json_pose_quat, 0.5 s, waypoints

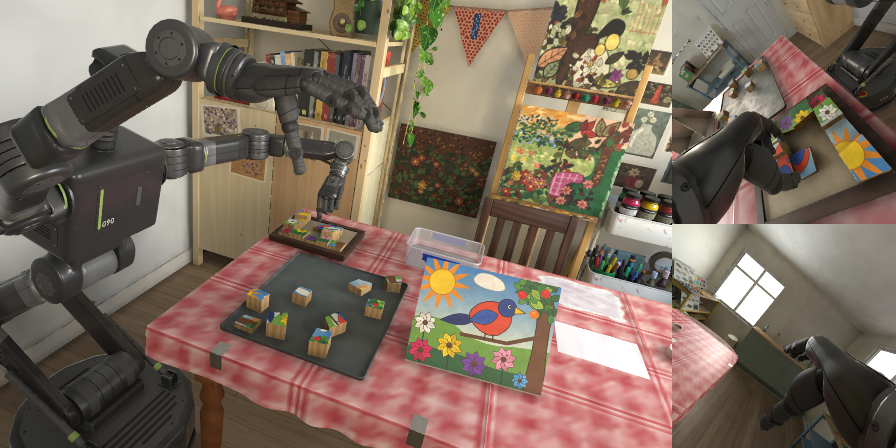R 749 -242 551, 63 8 -77, 76 15 63, 96, tips 15 -12 123, 21 106 124, 4 106 125, -13 107 122, -28 104 102. L 427 559 81, 0 1 -100, -7 100 1, 34, tips 15 -13 124, 15 -81 125, 7 -44 74, -10 -41 65, -21 -39 58. Base. Camera 960 -785 702, -31 86 -41, 91 39 12
{"right": {"position": [0.749, -0.242, 0.551], "rotation": [0.231, 0.602, 0.723, 0.246], "gripper": 0.096, "thumb": [0.015, -0.012, 0.123], "index": [0.021, 0.106, 0.124], "middle": [0.004, 0.106, 0.125], "ring": [-0.013, 0.107, 0.122], "little": [-0.028, 0.104, 0.102]}, "left": {"position": [0.427, 0.559, 0.081], "rotation": [0.001, -0.037, 0.999, 0.004], "gripper": 0.034, "thumb": [0.015, -0.013, 0.124], "index": [0.015, -0.081, 0.125], "middle": [0.007, -0.044, 0.074], "ring": [-0.010, -0.041, 0.065], "little": [-0.021, -0.039, 0.058]}, "base": [0.000, 0.000, 0.000]}

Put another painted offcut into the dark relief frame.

{"right": {"position": [0.750, -0.242, 0.551]}, "left": {"position": [0.488, 0.443, 0.086], "rotation": [-0.001, -0.314, 0.949, 0.003], "thumb": [0.016, -0.014, 0.124], "ring": [-0.010, -0.040, 0.066], "little": [-0.021, -0.039, 0.060]}}
